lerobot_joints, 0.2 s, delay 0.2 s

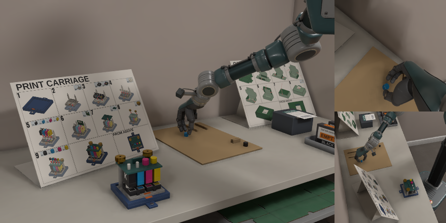R joints 23 53 -45 67 24 -39 64, 536 -474 32, 1 -1 -100, 83 -56 1, 25, tips 15 27 124, 24 67 125, 6 67 125, -10 40 66, -21 39 59. Torso joints 911. Base. Camera 53 692 445, 42 -87 -26, -90 -44 1
{"j1.pos": 22.6, "j2.pos": 53.4, "j3.pos": -45.2, "j4.pos": 67.3, "j5.pos": 24.3, "j6.pos": -39.4, "j7.pos": 64.5, "grip.pos": 26, "thumb_x.pos": 15.2, "thumb_y.pos": 27.0, "thumb_z.pos": 124.0, "index_x.pos": 23.6, "index_y.pos": 67.2, "index_z.pos": 125.1, "middle_x.pos": 6.2, "middle_y.pos": 67.0, "middle_z.pos": 124.9, "ring_x.pos": -10.0, "ring_y.pos": 40.1, "ring_z.pos": 65.8, "little_x.pos": -20.9, "little_y.pos": 39.3, "little_z.pos": 59.2, "t1.pos": 911.3, "forward.pos": 0.0, "left.pos": 0.0, "turn_left.pos": 0.0}

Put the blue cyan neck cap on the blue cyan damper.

{"j1.pos": 22.7, "j2.pos": 52.3, "j3.pos": -45.3, "j4.pos": 65.4, "j5.pos": 23.8, "j6.pos": -38.2, "j7.pos": 64.3, "grip.pos": 28, "thumb_x.pos": 15.2, "thumb_y.pos": 26.4, "thumb_z.pos": 124.2, "index_x.pos": 23.6, "index_y.pos": 68.2, "index_z.pos": 125.1, "middle_x.pos": 6.2, "middle_y.pos": 68.0, "middle_z.pos": 124.9, "ring_x.pos": -10.0, "ring_y.pos": 40.1, "ring_z.pos": 66.8, "little_x.pos": -20.9, "little_y.pos": 38.3, "little_z.pos": 59.3, "t1.pos": 911.3, "forward.pos": 0.0, "left.pos": 0.0, "turn_left.pos": 0.0}
